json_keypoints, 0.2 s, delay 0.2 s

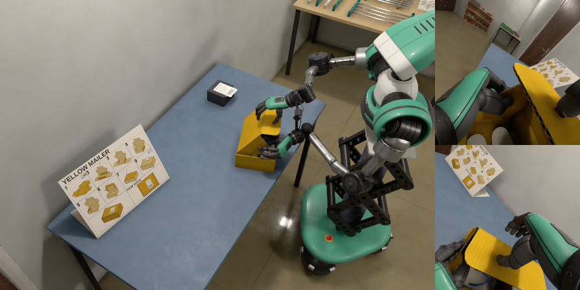R 514 45 265, 24 -1 -97, 97 -5 24, 56, tips 14 12 124, 21 83 125, 4 83 125, -13 84 122, -27 86 109. L 521 117 152, 95 -4 -32, -4 -100 -2, 0, tips 15 -39 124, 21 -51 126, 4 -52 124, -13 -51 122, -28 -49 109. Base. Camera 550 1300 1462, 10 -66 -74, -99 -15 0
{"right": {"points": [485.4, 46.5, 381.8, 476.8, 47.4, 256.1, 550.9, 43.3, 274.2], "thumb": [14.3, 11.9, 124.2], "index": [20.8, 83.2, 125.5], "middle": [3.8, 83.2, 125.3], "ring": [-12.9, 83.7, 121.8], "little": [-27.4, 86.2, 108.9]}, "left": {"points": [407.6, 120.9, 189.8, 520.8, 106.6, 151.4, 521.7, 126.5, 151.8], "thumb": [14.5, -38.9, 123.6], "index": [21.2, -50.9, 125.8], "middle": [3.6, -51.6, 124.0], "ring": [-13.0, -51.0, 121.8], "little": [-27.9, -48.8, 109.2]}, "base": [0.0, 0.0, 0.000]}

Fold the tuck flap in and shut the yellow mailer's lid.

{"right": {"points": [504.3, 46.2, 333.0, 487.7, 47.4, 207.7, 565.6, 43.3, 222.5], "thumb": [16.0, 8.6, 124.1], "index": [20.8, 83.6, 125.8], "middle": [3.8, 83.3, 125.2], "ring": [-12.9, 83.8, 121.8]}, "left": {"points": [408.3, 120.7, 191.2, 521.6, 106.4, 153.0, 522.4, 126.4, 153.4], "thumb": [15.7, -65.9, 110.7], "index": [19.1, -32.2, 116.9], "middle": [4.2, -46.2, 121.5], "ring": [-12.1, -46.7, 119.7]}}
